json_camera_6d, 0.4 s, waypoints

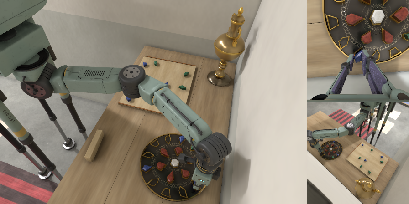R 159 284 739, -1 65 76, 41 -69 60, 21. Base. Camera 794, 0 -65 -76
{"arm": {"position": [0.159, 0.284, 0.739], "rotation": [-0.912, -0.315, 0.262, 0.409, -0.690, 0.597], "gripper": 0.021}, "base": [0.000, 0.000, 0.000]}

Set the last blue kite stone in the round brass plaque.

{"arm": {"position": [0.159, 0.291, 0.746], "rotation": [-0.912, -0.315, 0.262, 0.409, -0.690, 0.597], "gripper": 0.000}, "base": [0.000, 0.000, 0.000]}
